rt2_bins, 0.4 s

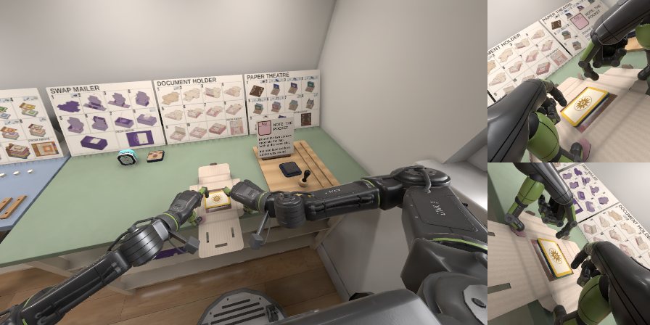R 406 -58 827, 38 14 -91, 67 64 38, 41, tips 15 8 116, 15 85 116, 6 44 75, -10 40 66, -21 39 59. L 414 52 821, 33 -32 -89, -82 38 -44, 41, tips 15 -8 112, 15 -84 116, 6 -44 74, -10 -40 66, -21 -39 60. Base. Head -12 44. Camera 101 -18 1315, 70 -15 -70, -21 -98 0

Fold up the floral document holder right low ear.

0 130 137 137 150 140 110 152 128 129 128 128 128 128 128 128 128 128 128 128 128 128 128 128 128 128 128 128 128 126 128 128 128 128 128 128 128 128 128 128 128 128 128 128 128 128 128 128 128 128
